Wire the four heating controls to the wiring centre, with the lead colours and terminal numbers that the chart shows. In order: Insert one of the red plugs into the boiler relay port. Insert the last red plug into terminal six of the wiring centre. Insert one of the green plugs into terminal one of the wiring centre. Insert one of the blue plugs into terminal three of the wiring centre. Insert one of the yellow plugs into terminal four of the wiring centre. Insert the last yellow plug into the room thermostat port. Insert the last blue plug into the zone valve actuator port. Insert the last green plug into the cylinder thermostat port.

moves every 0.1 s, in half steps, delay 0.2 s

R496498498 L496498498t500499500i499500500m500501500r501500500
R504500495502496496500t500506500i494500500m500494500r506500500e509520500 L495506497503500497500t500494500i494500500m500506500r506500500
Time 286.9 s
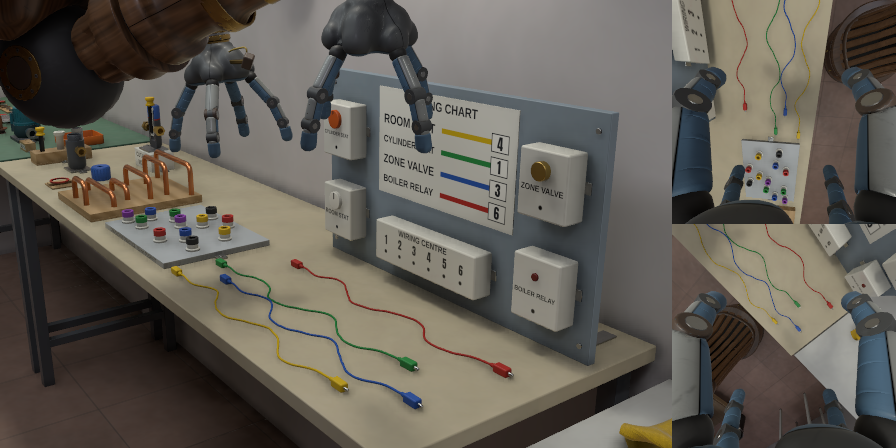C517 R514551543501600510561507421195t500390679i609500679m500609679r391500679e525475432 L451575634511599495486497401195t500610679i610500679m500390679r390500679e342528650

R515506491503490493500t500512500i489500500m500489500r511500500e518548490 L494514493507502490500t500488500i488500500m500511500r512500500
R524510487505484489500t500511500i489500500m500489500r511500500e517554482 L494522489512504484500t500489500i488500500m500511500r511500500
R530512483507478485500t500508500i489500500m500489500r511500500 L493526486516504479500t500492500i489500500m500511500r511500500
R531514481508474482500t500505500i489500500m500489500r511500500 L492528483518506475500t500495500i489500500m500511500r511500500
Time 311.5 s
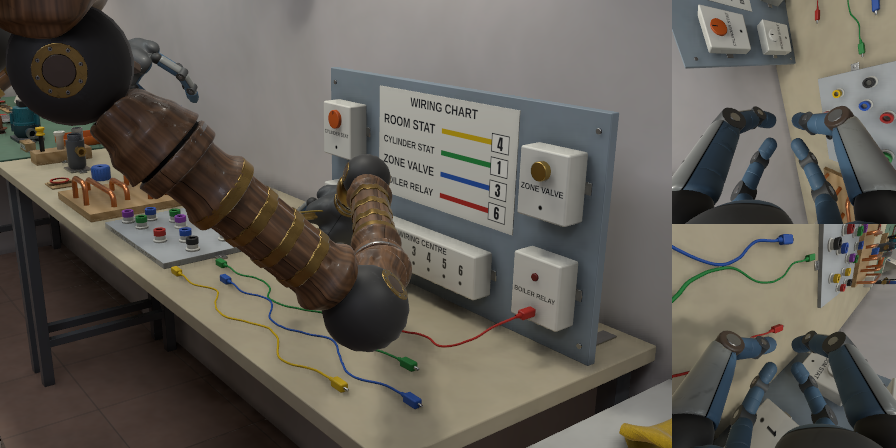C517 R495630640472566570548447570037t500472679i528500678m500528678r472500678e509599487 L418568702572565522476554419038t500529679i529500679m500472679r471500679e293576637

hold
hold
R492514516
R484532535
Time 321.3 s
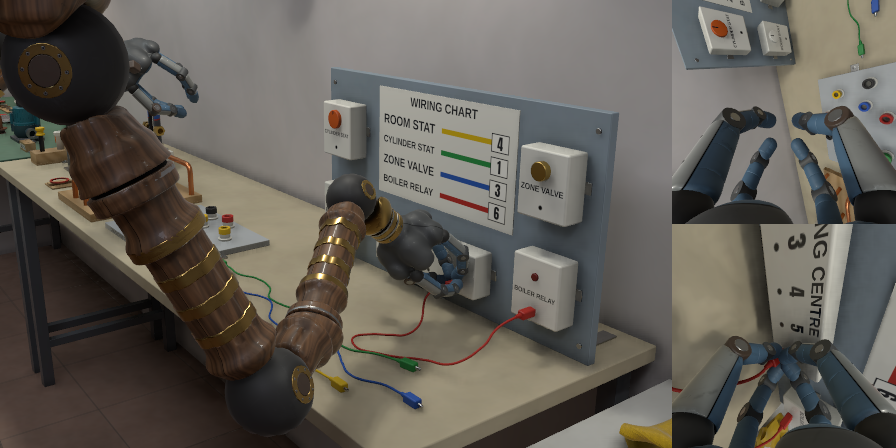C517 R554632598566564539575446461006t500483677i506497670m498509671r484506676e480622476 L419568701572565522476554419038t500529679i529500679m500472679r471500679e293576637

hold
R513506501t500524484i480503484m502476482r532494476
Rt500526482i477503481m502473479r535494473
R514508502t500527481i476503480m502473478r536494472
R514510502
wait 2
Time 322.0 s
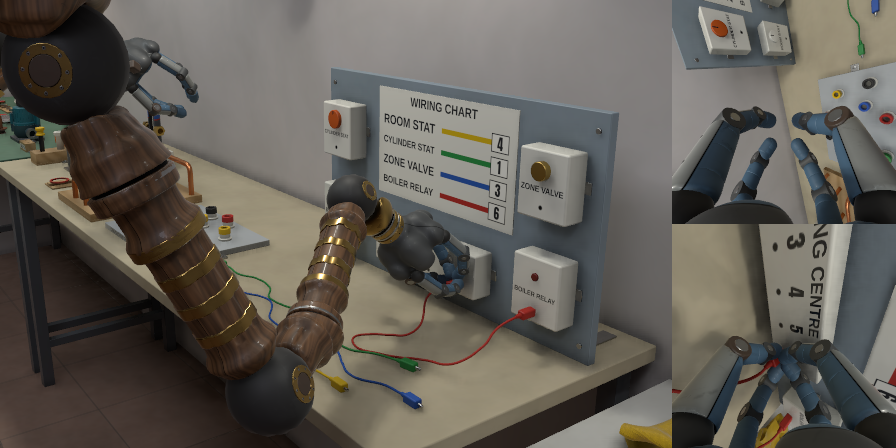C517 R555632598567564539574446461006t500483677i506497670m498509671r485506675e480622476 L418568701572565522476554419038t500529679i529500679m500472679r471500679e293576637

hold
R514510502501500498500
R514510502502502496500
R513510501503504495500
R513510501503502493500
R513510501503502495500
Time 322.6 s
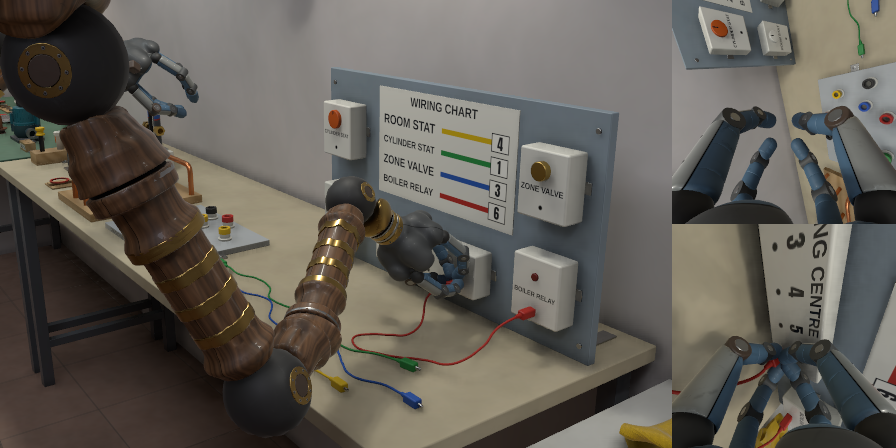C517 R554632598568562539573445460006t500483676i506497670m498509671r485507675e478623476 L418568701572565522476554419038t500529679i529500679m500472679r471500679e293576637

R513508501503502497500e505498498
hold
hold
R507504499t500521487i482503486m501478484r528496480
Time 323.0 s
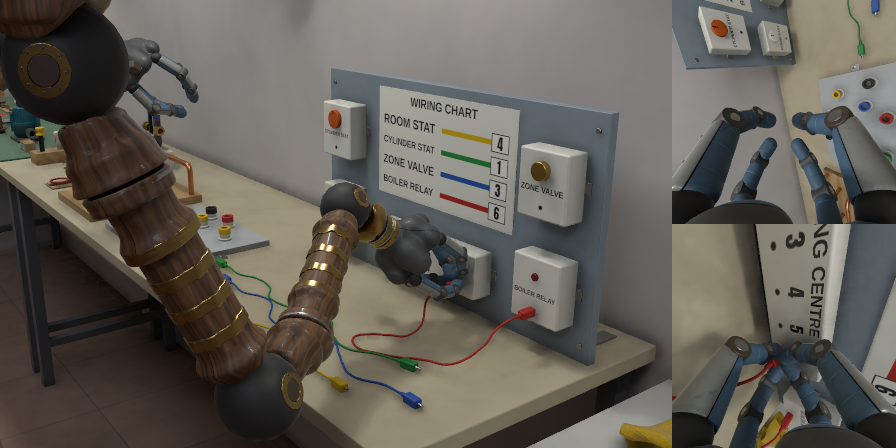C517 R554633598571559539571444457006t500483677i506497670m499509671r485507675e477623475 L418568701572565522476554419038t500529679i529500679m500472679r471500679e293576637

R500502496t500507496i493501496m500492495r510498494
R498500495t500499500i501500500m500501500r499500500
R496500494t500499500
R494498493t500498500i502500500m500502500r499499500
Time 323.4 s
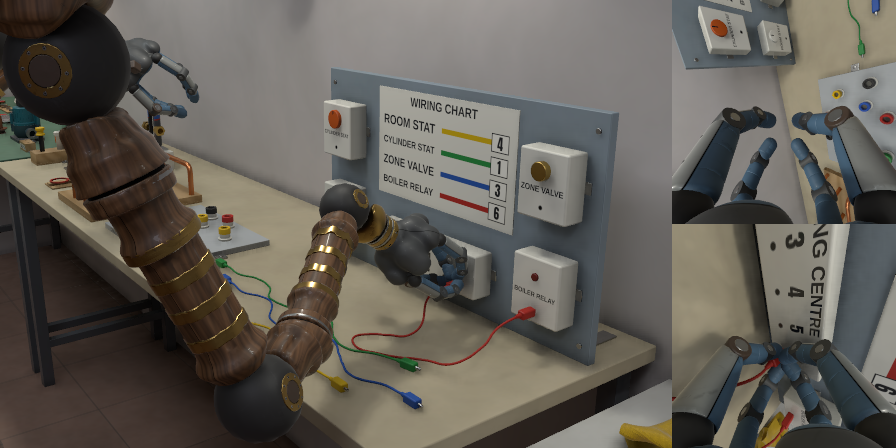C517 R554633598571559539571444457007t500482677i506497670m499510672r484508676e476624475 L419568701572565522476554419038t500529679i529500679m500472679r471500679e293576637

R489498491i502500500m500502500r499499500
R484496488t500495500i508501502m500507501r495498500
R476492485t500492501i513502505m501511504r493496501
R463484481i515503506m501512505r491494502
